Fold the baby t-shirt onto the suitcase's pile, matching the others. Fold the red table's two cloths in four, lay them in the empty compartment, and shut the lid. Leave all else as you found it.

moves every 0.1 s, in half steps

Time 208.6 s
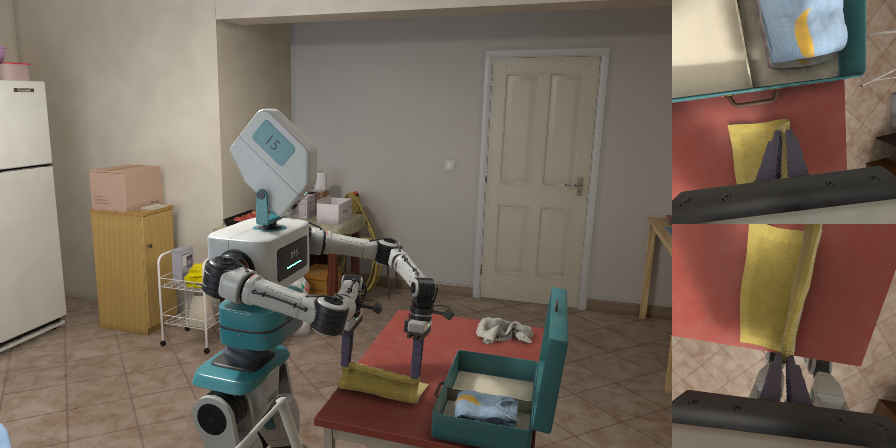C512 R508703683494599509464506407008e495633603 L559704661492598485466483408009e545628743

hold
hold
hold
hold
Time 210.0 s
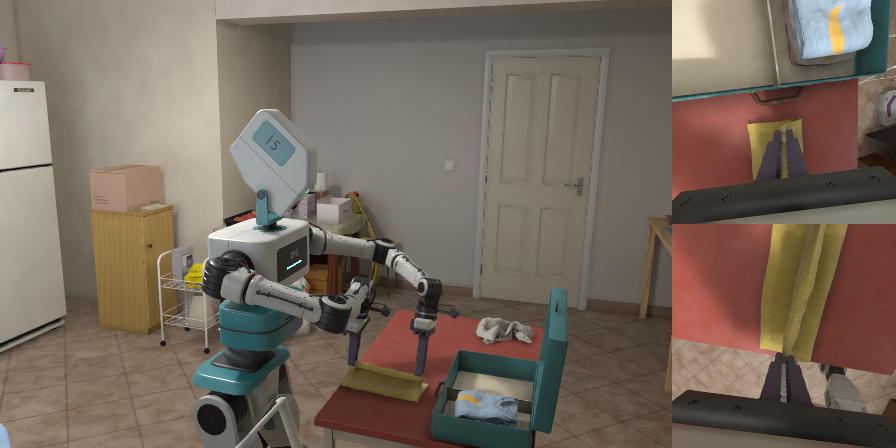C512 R514709695491599514463510408008e497637614 L564709673486596476467473409009e543632757

R511532526 L511532526493500504500
R510534524504500502500 L510534524495498503500
R508536521504502502500 L510536520494498501500
R507536515504502502503 L508534516494500501505e493514511
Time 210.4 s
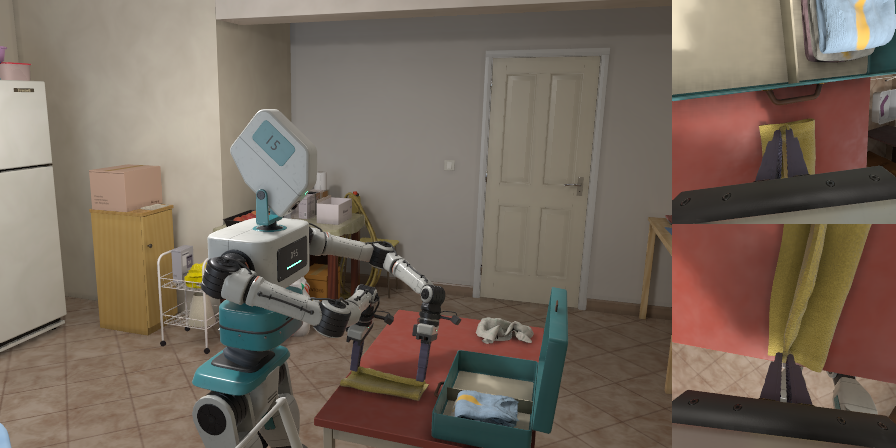C512 R516716701489598516462511408008e497642620 L566716679484595472469468411009e540636761

R503520510504500500500 L505520511497500502500e497504507
R502506503503500498514 L500504504498500501513
R501500502 L501496502
R502498503502500499506 L502496503500500500514
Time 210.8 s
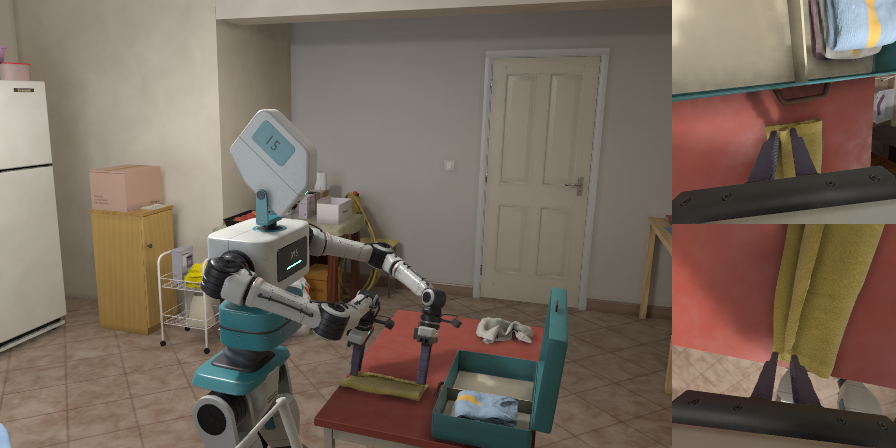C512 R517719702489598519462513408022e496643620 L567718680483594470469466411022e540637763

R503498510504500500500 L503496510
R506498513506502499506 L506496513500500500506
R507498515508502498500 L507496515
R506496517508502498500 L506494517
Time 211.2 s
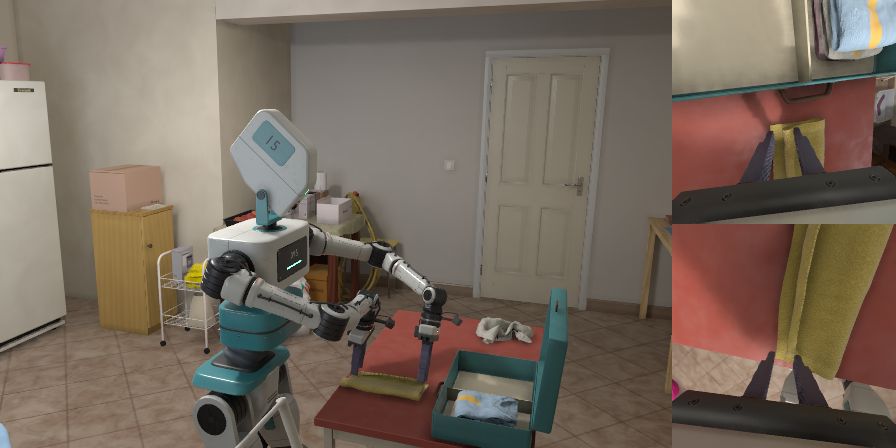C512 R518719705490597523462517409034e496644620 L568718683483594470469466411034e540636764

R507492519508502498500 L505492520
R509490523509502495500 L507490524
R509490523510502494500 L511490526
R508488521510500497500 L510488524502502499500
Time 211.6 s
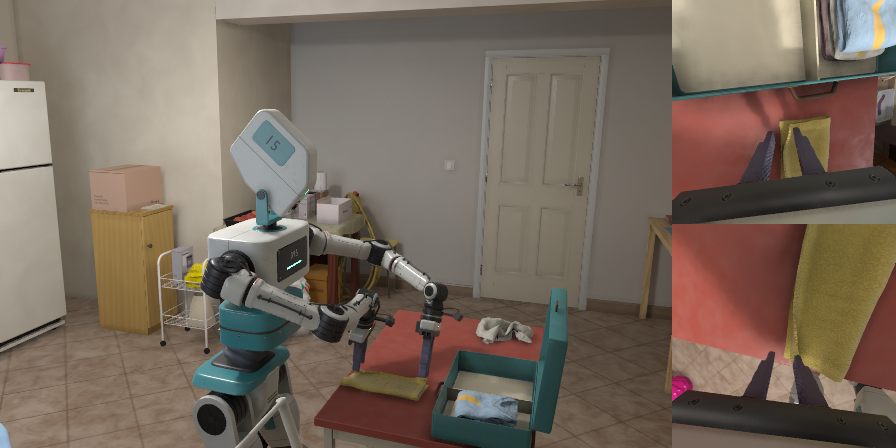C512 R519717709494595529461525411034e495645620 L570716688483594470469466411034e539635768

R508480505503492498500 L509478518504510495500
R505472490496486498500 L505466511507518493500
R505468481493482497500e511470498 L504462507511522491500
R502468480492482498500e512466500 L504462507511522491500
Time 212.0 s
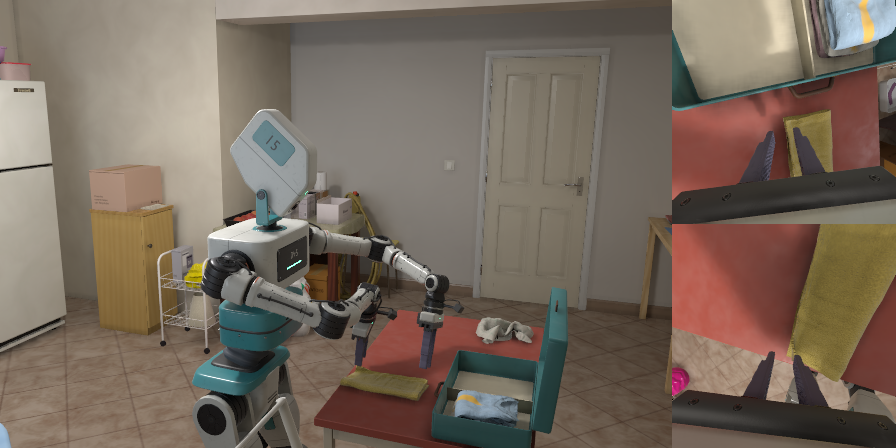C512 R521711708493596528470525408034e497641620 L571709691485596476457472414034e539631768

R504468479491482496500 L505462509510524489500
R505468481492482495500 L506464510510524489500
R505468481493482497500 L505462509511522491500
R503470482493484500500 L504464507511520491500e509472488
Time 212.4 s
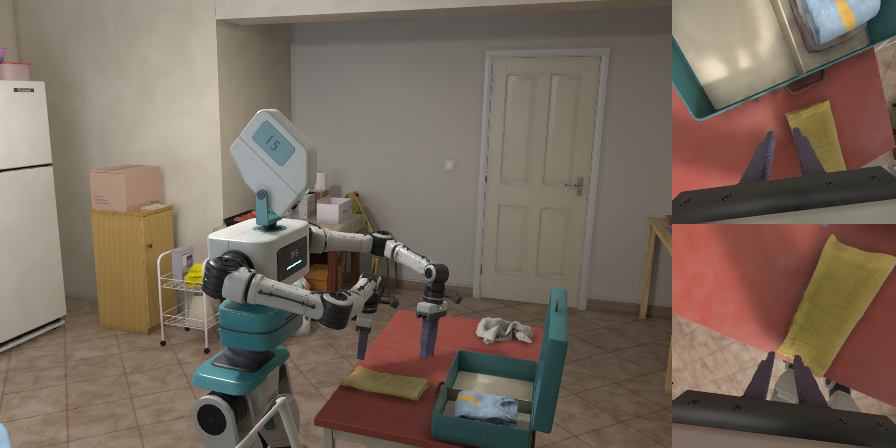C512 R522704704492597521484520403034e499635620 L573701693489598486441483421034e541627766

R503482489495490499500 L505478504506514494500
hold
hold
hold
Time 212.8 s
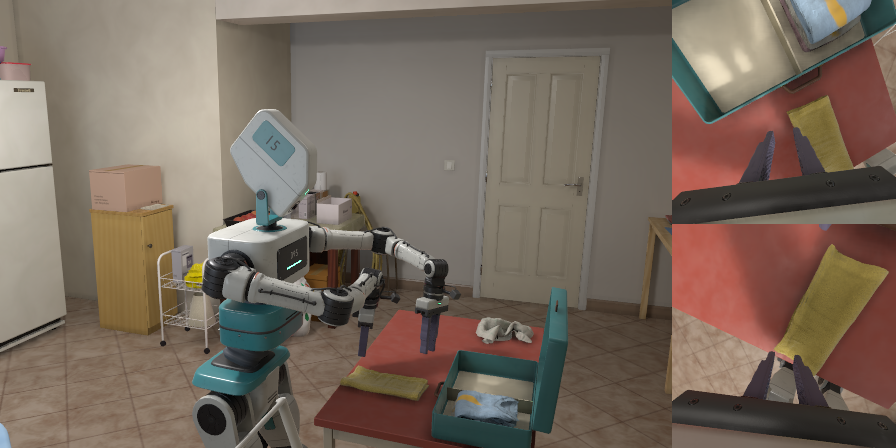C512 R522701703492598519488518402034e499633620 L573698694491599489435486425034e542624765

R508500479498488497500 L497502499501512497500
R517502459495474491500 L497504499500526496500
R524502450494470490500 L498504501500530493500
R522502451494470490500 L498504501500530493500
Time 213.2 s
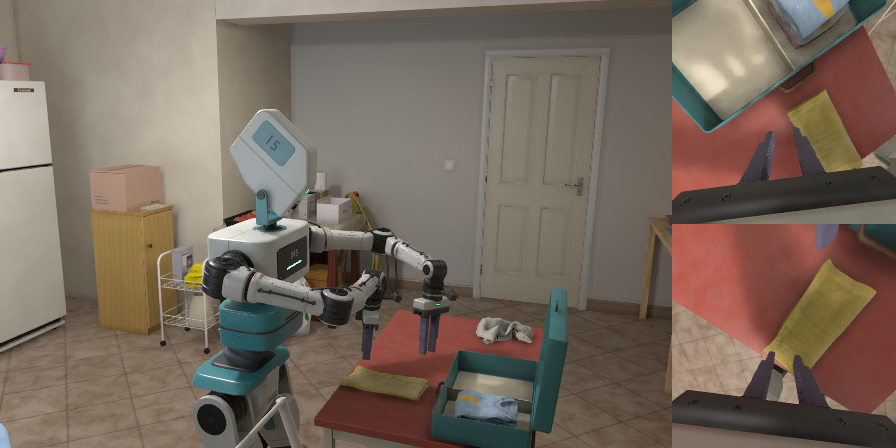C512 R525702695494599515504515401034e499632616 L573698693493599491424489436034e542624765

R522502451495470489500 L497504502500530493500
R522502451495470489500 L497504499500530493500
R523502453494470490500 L497502499499530494500
R521500454494470490500 L498502501499528494500
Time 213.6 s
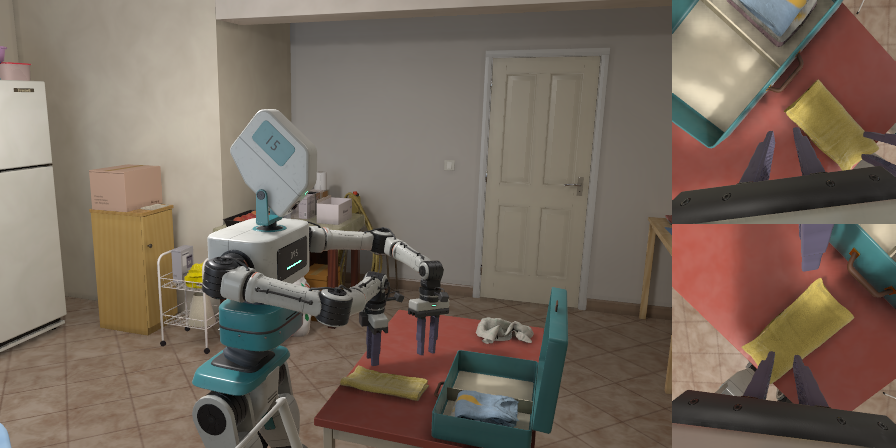C512 R530702685500599510528510405034e498630610 L572699694496600492411493455034e541625766

R521500454494470490500 L498504501500528493500
R523502453494472490500e494484471 L497504499500530493500
R523502453494472490500 L497502499500530493500
R522502456494470490500 L498504501499530494500
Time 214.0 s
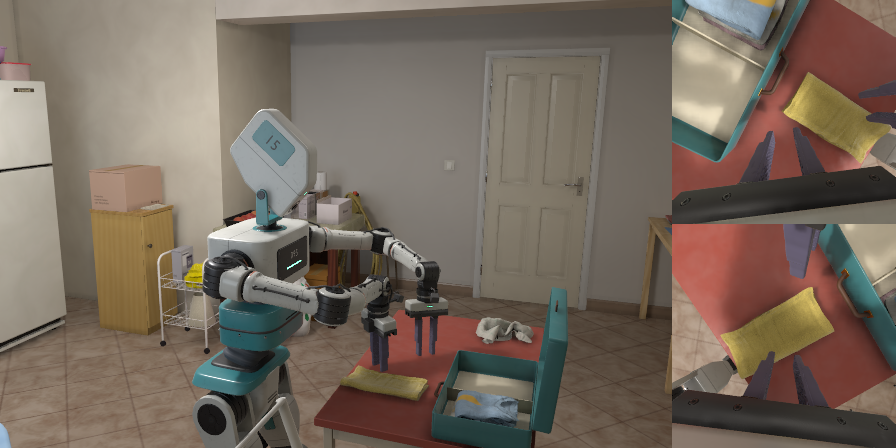C512 R534702676505600507547504412034e497627603 L572700694499600492404497474034e541625767

R525510468496472493500 L497514495500528496500
R528518481499476498500 L494522490501524497500
R529524487498476501500 L493526485500524500500e505504485
R530524488498476501500 L493526485501524502500
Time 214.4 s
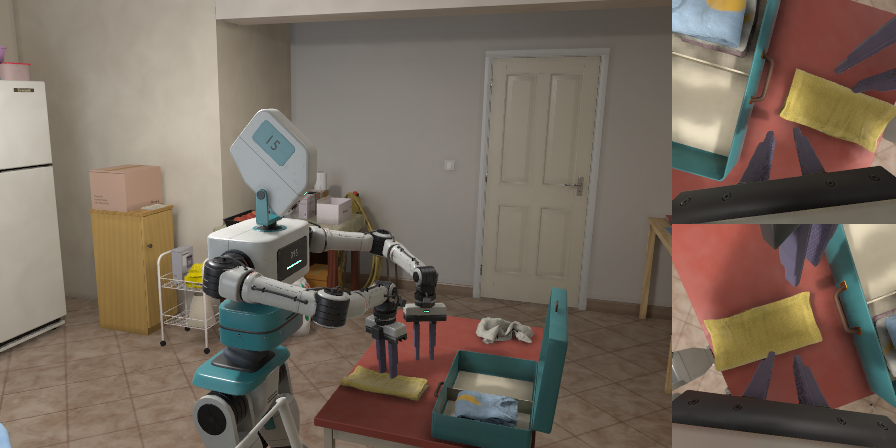C512 R541706669507600506566500425034e496628602 L571704692500600492400500497034e541626766

R530522488498476501500 L493526488500524500500
R531522486500476500500 L493528488500526500500
R531522486500478500500 L493526488502526499500
R529522487498478501500 L493526485502524499500
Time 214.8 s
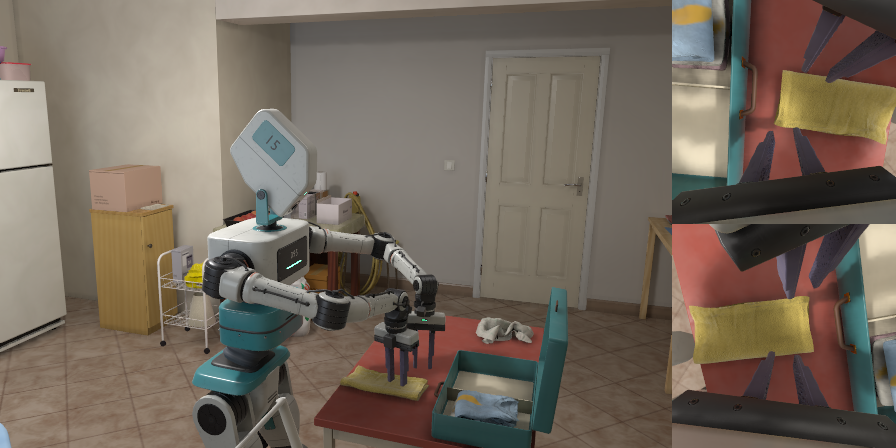C512 R547710666505600506577500436034e497631605 L569709689499600493401500514034e542628762

R529522487498476501500 L492526486500524500500
R531522486499476498500 L493526488500524500500
R531522486499476498500 L494526487500524500500
R528520488498478501500 L493524488500524500500
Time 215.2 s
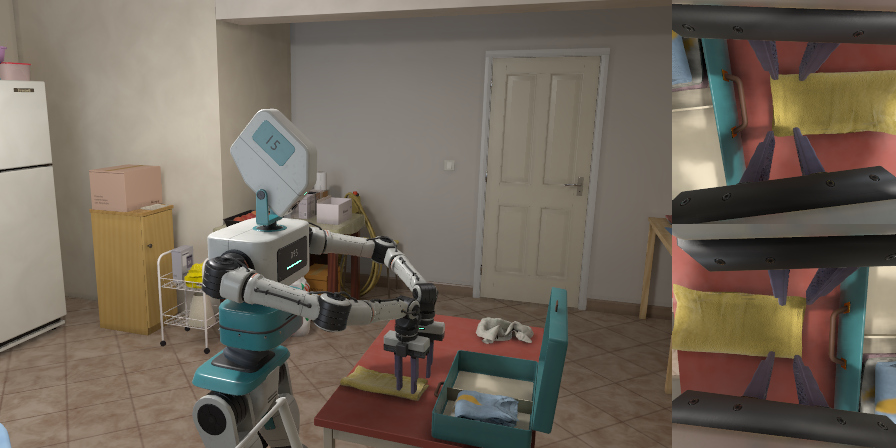C512 R554716663503600506589500453034e497633609 L568716686497600494406500534034e543631758

R517512494498486501500 L496514493500514500500
L499504498
hold
R499500498 L500500500
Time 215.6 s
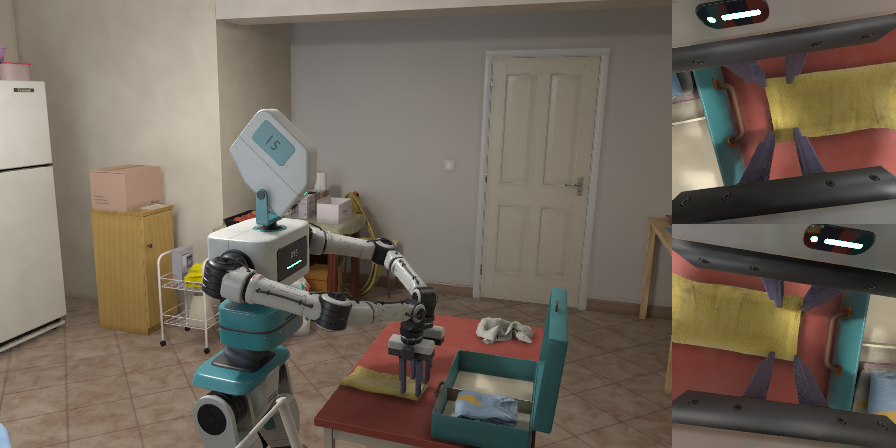C512 R557717662502600506591500459034e498634612 L567718685497600494409500540034e543632757

hold
R500508500 L501508502
R501514502502500499500 L499514503
R502518503 L499516503500502500500
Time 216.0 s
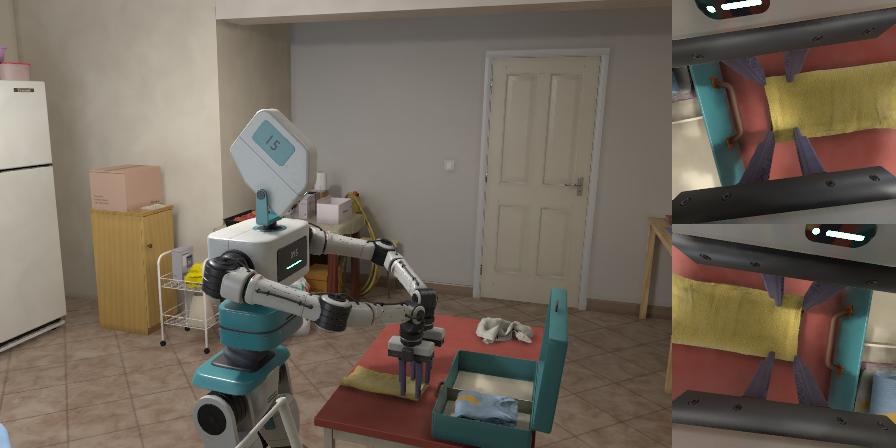C512 R557719662503600506591500459034e497635612 L567719685497600494408500540034e542633757

R501516502 L501514502
R499510503 L500510500
hold
hold
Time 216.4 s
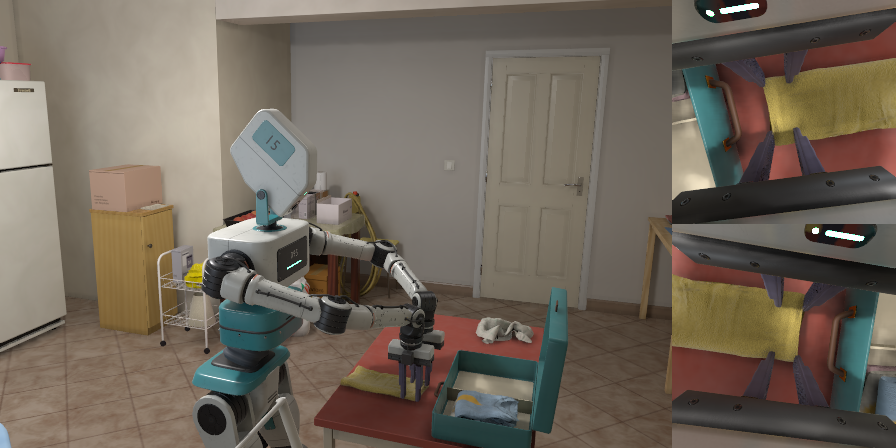C512 R557721662503600506591500459034e497636613 L567721686497600494409500541034e542634757

hold
R500502500 L500502500
R500504500 L500504500
R500504500 L500504500
R500504500500500500503 L500504500
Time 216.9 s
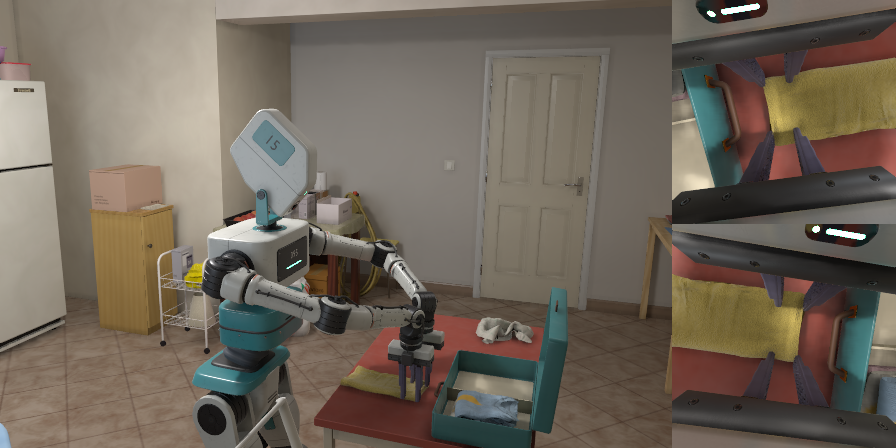C512 R557722662503600506591500459034e497637613 L567722686497600494409500541034e542634757

R500504500500500500503
R500504500500500500503 L500504500
L500506500
R500504500500500500494 L498506501500500500497
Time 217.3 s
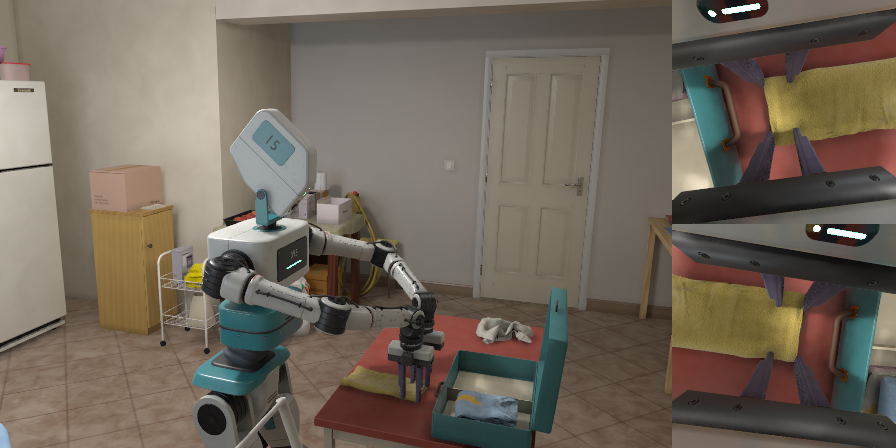C512 R557722662503600507591500459031e497637613 L567722686497600494409500541034e542634757

R498504501
R498504501500500500495 L497504502500500500491
R497506502 L497506502
R497506502500500500495 L497506502500500500495
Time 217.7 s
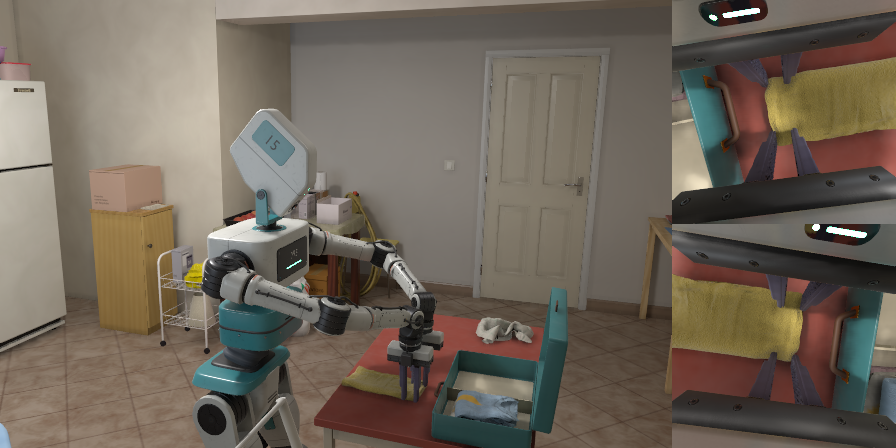C512 R556722663503600507591500459022e497637613 L566722686497600494409500541021e542634757

R496506500 L495506503
R496506500500500500494 L497506502500500500494
L495508503
R497508502498500501494 L495508503500500500494
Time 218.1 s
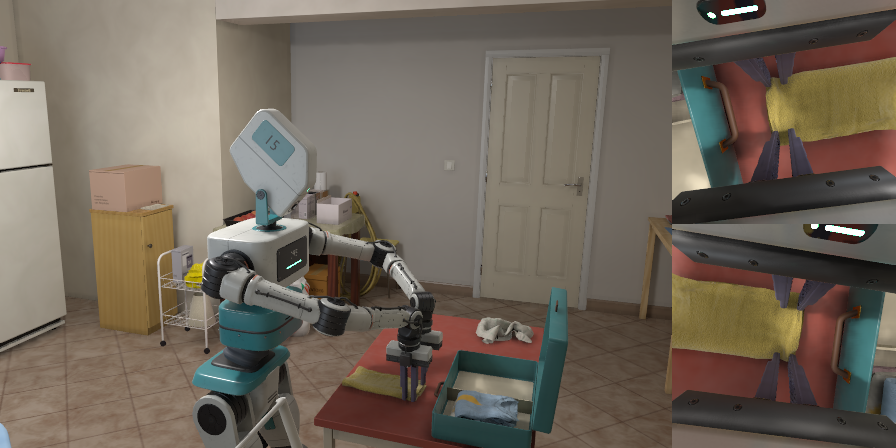C512 R556722663504600507591499459011e497637612 L566722686498600493409501541011e542634758

R495508503 L495506503
R495508503500500500496 L496506505501500502497
R494508501 L496508505
R496506500 L498508504500500500495
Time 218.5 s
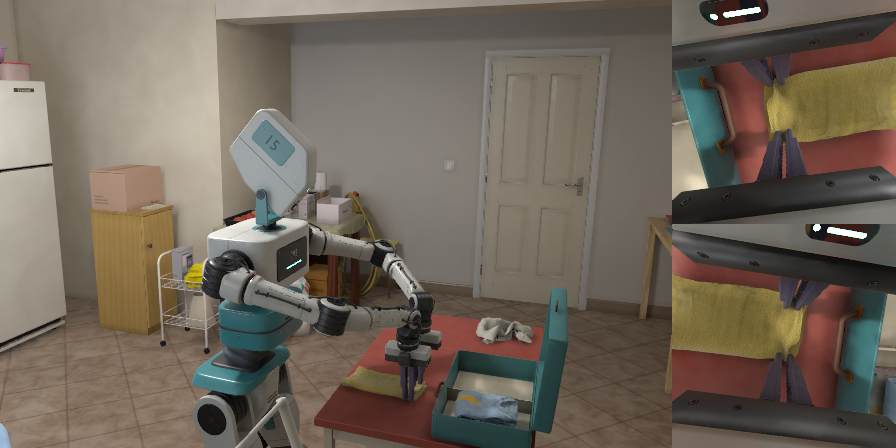C512 R555722663504600507591499459009e497637611 L565722686498600493409500541000e542634758

R494506501 L495508503
R494508501 L495508503
hold
hold
L498508504
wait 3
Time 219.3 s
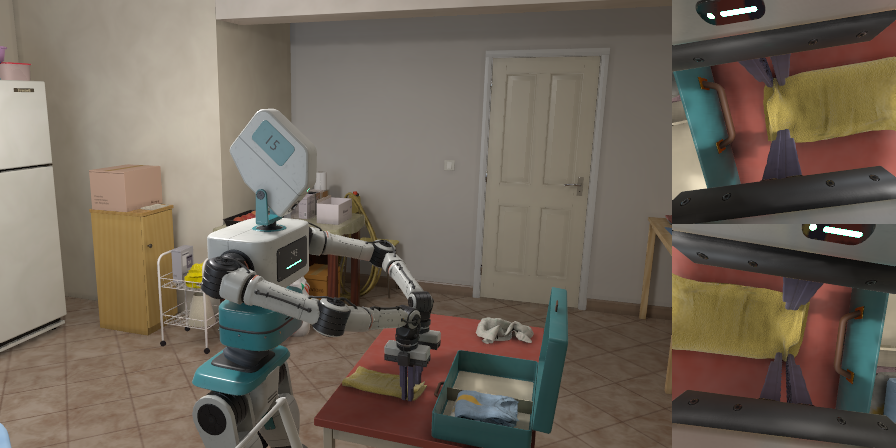C512 R555722664504600507591499459008e497637611 L565722686498600493409501541000e542634759

hold
L497492502504498502500
L493484504507498503523
L493486500505498501500
L495492499503500501540
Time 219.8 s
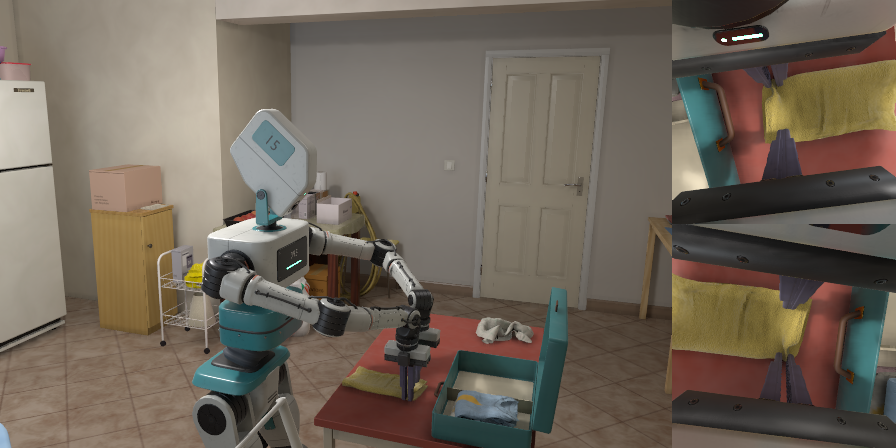C512 R555722664504600507591499459008e497637611 L564720687497600496408499540008e542633758

L495496499500500500538
L495498499
L496504498
L499510498
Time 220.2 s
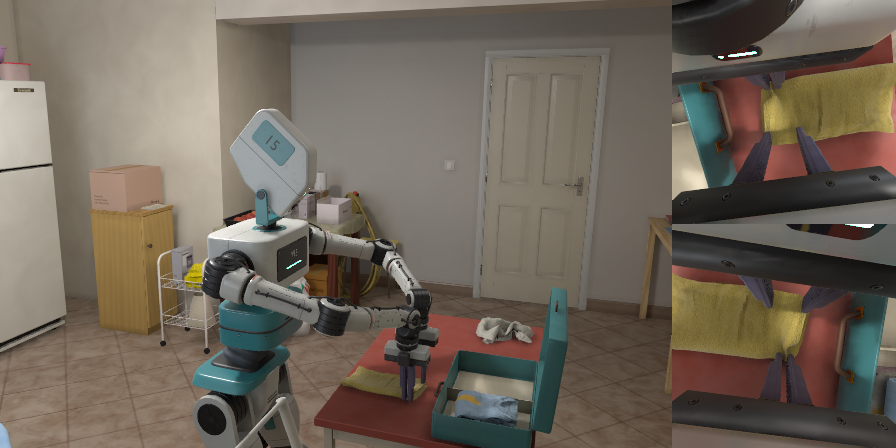C512 R555722664504600507591499459008e497637611 L562719686497600496408499540046e542633758

L500512500
L500512500
L500510500
L500510500
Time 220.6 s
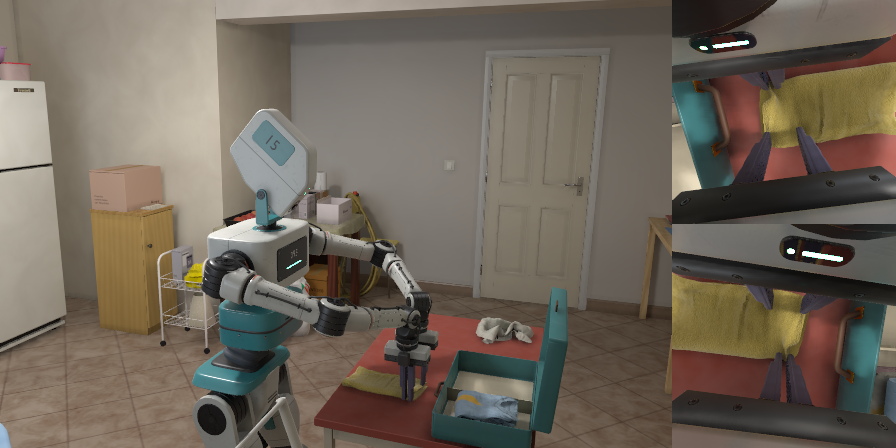C512 R555722664504600507591499459008e497637611 L562721686497600496408499540046e542634758

L500508500
hold
hold
L500506500
L500508500
L500510500
hold
hold
hold
L500510500
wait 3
L498510501500500500495
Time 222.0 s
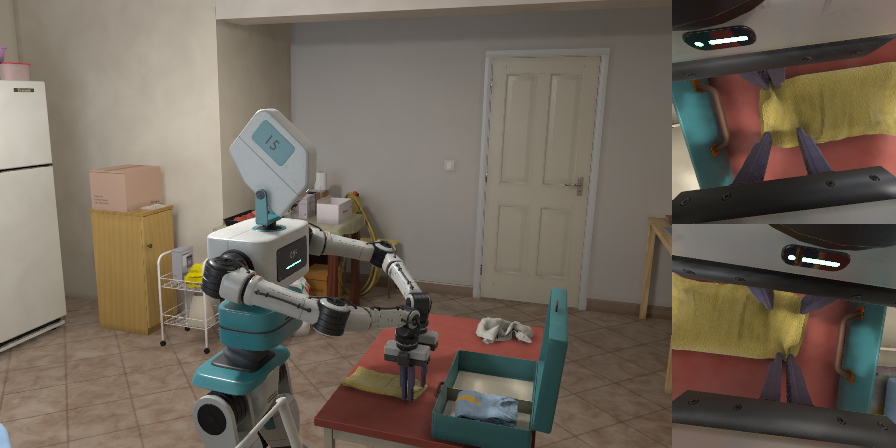C512 R555722664504600507591499459008e497637611 L562722686497600496408499540046e542635758

hold
hold
hold
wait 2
L498512501501500502495
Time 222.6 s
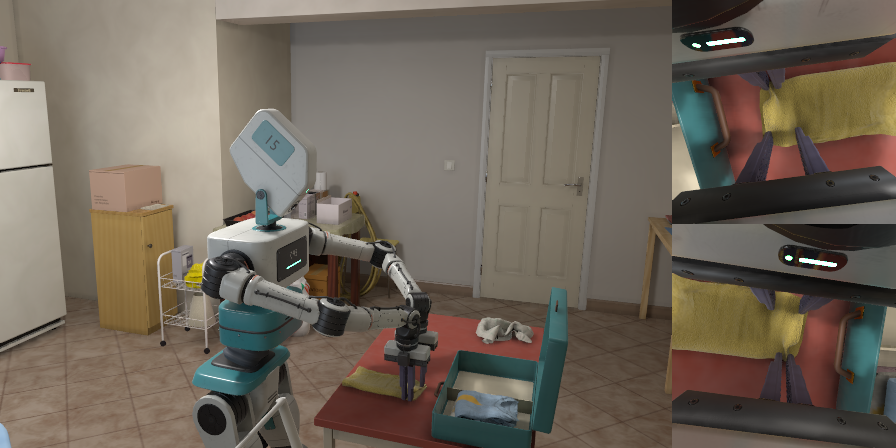C512 R555722664504600507591499459008e497637611 L562722686498600496408500540041e542635758

hold
L497510502500500500497
hold
L497510502501500502497
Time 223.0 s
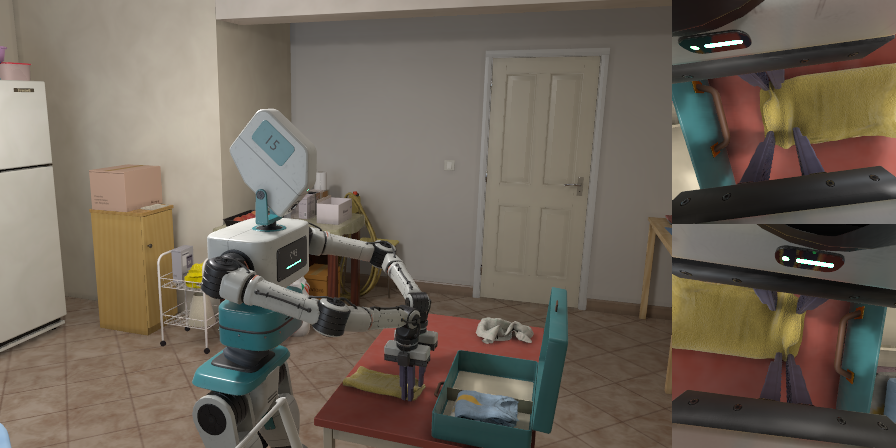C512 R555722664504600507591499459008e497637611 L562722686498600496408500540034e542635758

hold
hold
hold
L497512502500500500495
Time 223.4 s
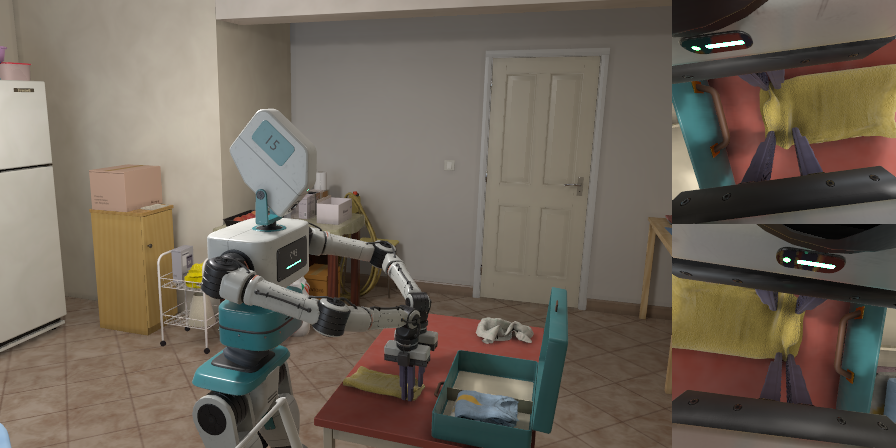C512 R555722664504600507591499459008e497637611 L562722686498600496408499540031e542635758

hold
L498510504501500502497
hold
L498512504501500502497
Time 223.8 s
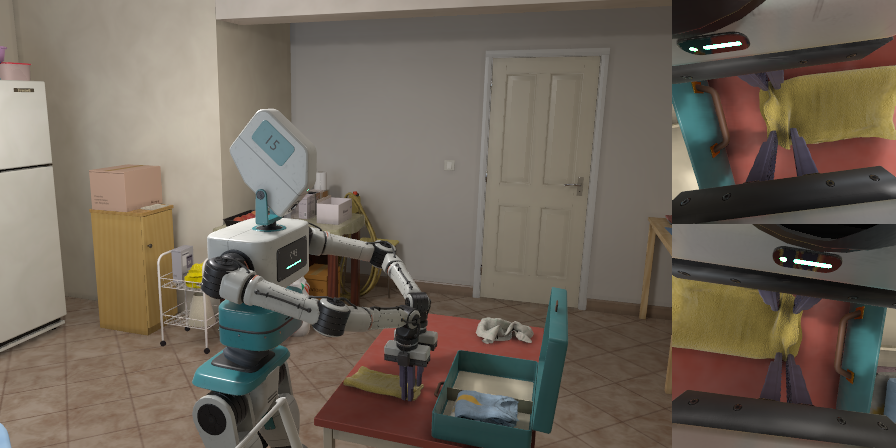C512 R555722664504600507591499459008e497637611 L562722686498600496408500540024e542635758

hold
L498510504501500502497
hold
L498512504501500502496
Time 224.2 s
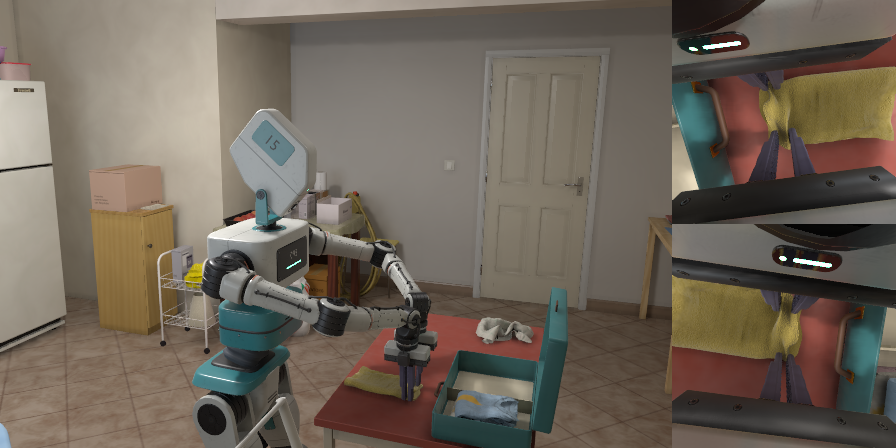C512 R555722664504600507591499459008e497637611 L562722686497600496408499540017e542635758

hold
L498510504
hold
L498512504500500500493
L496512505
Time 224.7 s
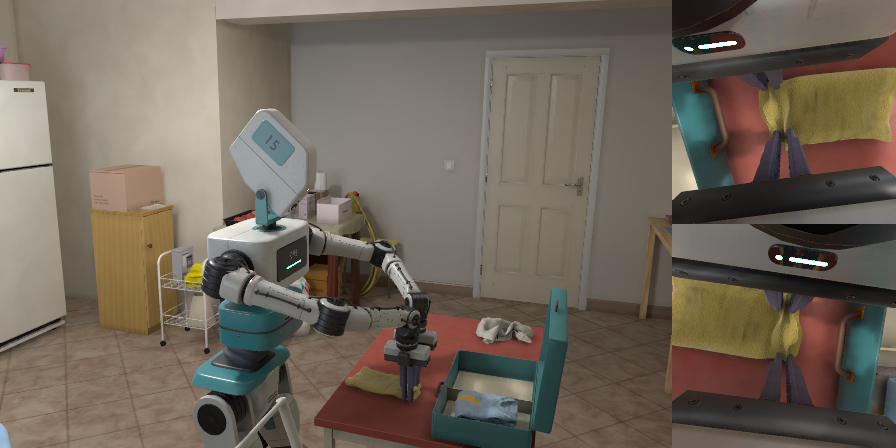C512 R555722664504600507591499459008e497637611 L562722686498600495408500540012e542635758

hold
hold
L496510505501500502496
hold
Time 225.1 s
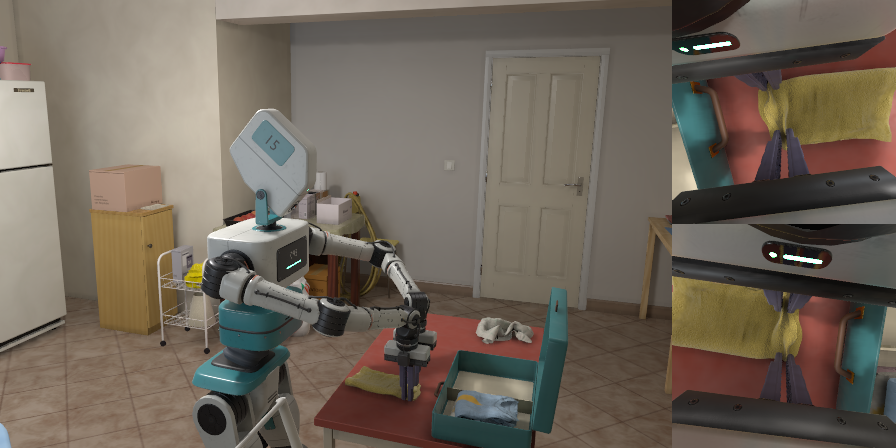C512 R555722664504600507591499459008e497637611 L561722686498600495408500540010e542635759

L498512504
hold
L498512504503500501495
L496512505
L496512505501500502500
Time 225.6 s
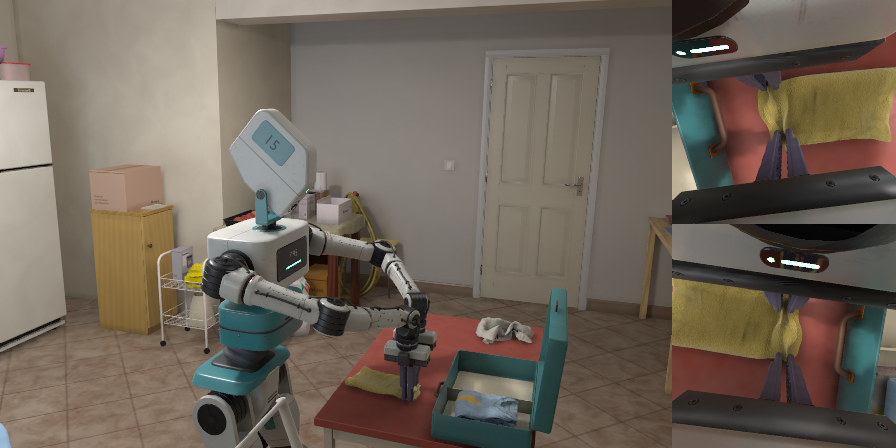C512 R555722664504600507591499459008e497637611 L561722686498600496408500540009e542635759

hold
hold
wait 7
R492492502497500502500 L494496506500502500500
R487474506496502500500 L491480508497504499500
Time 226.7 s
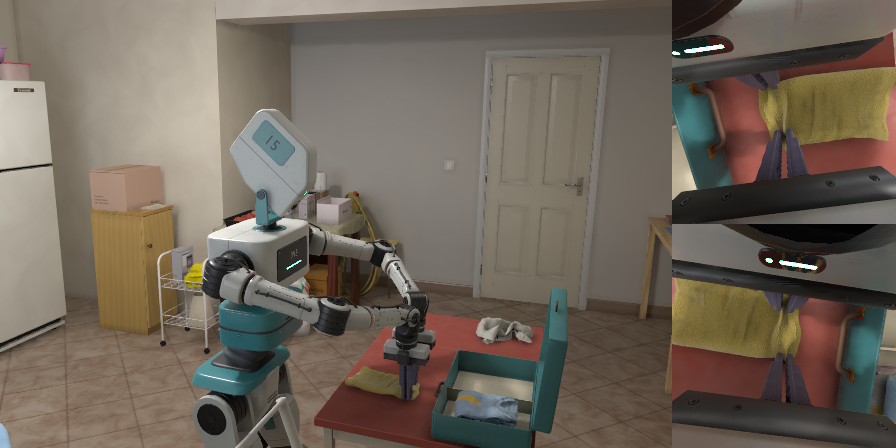C512 R553721664504600506591499458006e497637611 L560721687498600495409500541009e542634759

R482462509495502496500 L490466506496502493500
R477456509494500490495 L487458506495500489500
R471460510494500487500 L484458508493500485500
R470464512493502485500 L480464510492500486500
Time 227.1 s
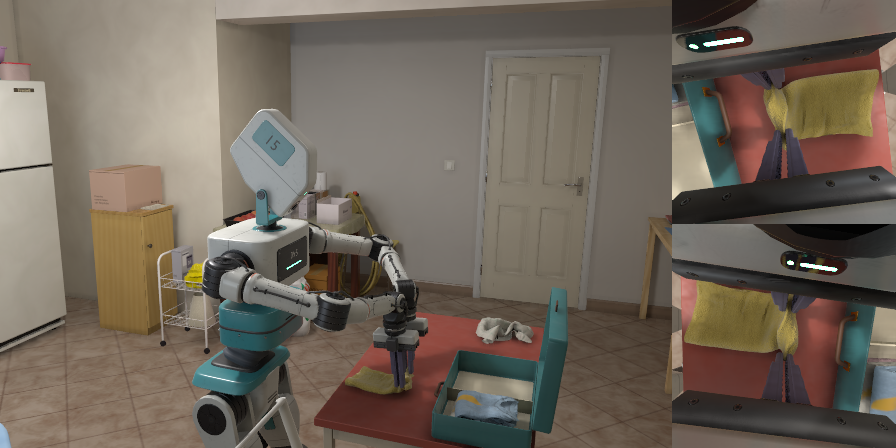C512 R548712666512599502590489458005e497632606 L557712689507599490410510541009e540631767

R472472512493502488500 L480472510493500488500
R478482511495500491500 L484482508497498490500
R487492506 L491492505
hold
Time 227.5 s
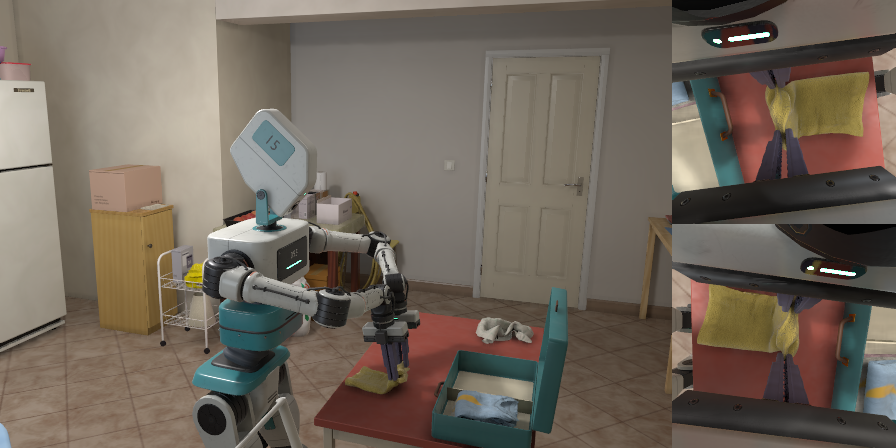C512 R544708668518598499589483458003e497629604 L554709690512599488410516540008e538629772

R500502500
hold
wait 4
L501502502
hold
